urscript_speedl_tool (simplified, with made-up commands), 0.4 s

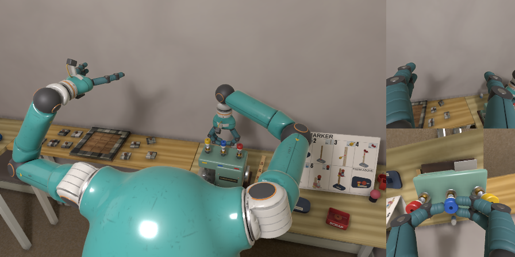R 97 765 942, 0 100 -1, -93 0 36, 17, tips 0 -18 129, 12 16 130, -12 16 131. L -327 418 924, 40 7 91, 91 2 -40, 126, tips 0 75 145, 12 -74 147, -12 -74 147. Base. Camera 985, -2 59 81, 100 4 0

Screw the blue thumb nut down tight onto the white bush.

right: speedl(in_tool([0.002, 0.001, 0.000, -0.01, -0.01, 2.08]), a=5)
right: rq_move(252)
right: set_thumb([0.000, 0.000, 0.000])
right: set_index([0.000, 0.000, 0.000])
right: set_middle([0.000, 0.000, 0.000])
left: speedl(in_tool([0.000, 0.000, 0.000, 0.00, 0.00, 0.00]), a=5)
left: rq_move(0)
left: set_thumb([0.000, 0.000, 0.000])
left: set_index([0.000, 0.000, 0.000])
left: set_middle([0.000, 0.000, 0.000])
set_base([0.000, 0.000, 0.000])
